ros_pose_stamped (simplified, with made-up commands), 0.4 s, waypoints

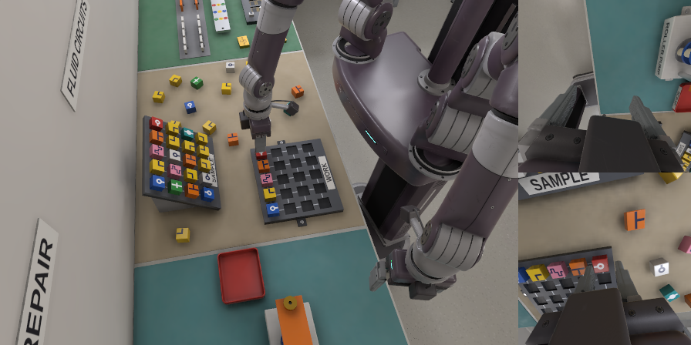R 380 -90 66, 1 1 -100, -15 -99 -1, 37. L 266 401 167, -1 -1 -100, 91 -42 0, 94. Base. Camera 572 498 868, -17 -52 -84, -94 34 -2
right_pose: {position: {x: 0.3804, y: -0.0900, z: 0.0660}, orientation: {x: -0.997, y: 0.077, z: -0.003, w: 0.005}}
right_gripper: {position: 0.0370}
left_pose: {position: {x: 0.2658, y: 0.4008, z: 0.1669}, orientation: {x: 0.844, y: 0.536, z: -0.006, w: 0.004}}
left_gripper: {position: 0.0940}
base: {forward: 0.0000, left: 0.0000, turn_left: 0.000}

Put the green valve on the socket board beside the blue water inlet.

right_pose: {position: {x: 0.4226, y: -0.2489, z: 0.0759}, orientation: {x: -0.997, y: -0.081, z: 0.000, w: 0.001}}
right_gripper: {position: 0.0499}
left_pose: {position: {x: 0.2665, y: 0.4002, z: 0.1670}, orientation: {x: 0.844, y: 0.536, z: -0.006, w: 0.003}}
base: {forward: -0.0001, left: -0.0001, turn_left: 0.000}
